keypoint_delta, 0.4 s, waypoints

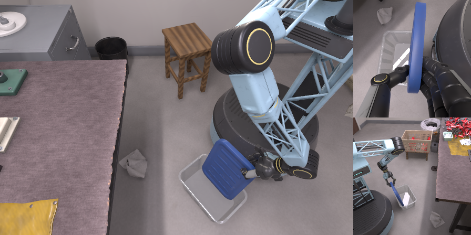R 337 885 374, -40 87 29, 74 12 66, 0, tips 0 -13 175, 30 9 177, 0 7 178, -30 5 178. Camera 1220, 2 80 60, 100 -2 0

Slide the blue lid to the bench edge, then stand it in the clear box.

R501519499500501499500501499t500527485i500487494m500481490r500486494
